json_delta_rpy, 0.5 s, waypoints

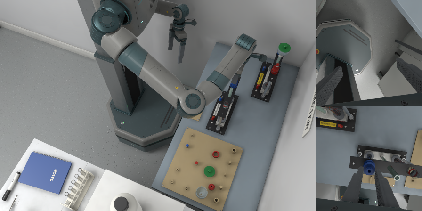R 575 -26 1024, 0 0 -100, 0 -100 0, 27. L 200 117 837, 3 -39 -92, 71 -64 29, 128. Base. Camera 635 -850 2309, -24 38 -89, 91 41 -6

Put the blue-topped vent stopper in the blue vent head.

{"right": {"position": {"x": -62.2, "y": -52.6, "z": -3.1}, "grip": 0.25}, "left": {"position": {"x": -0.4, "y": 0.3, "z": -0.1}}, "base": {"forward": 0.0, "left": -0.1, "turn_left": 0.0}}
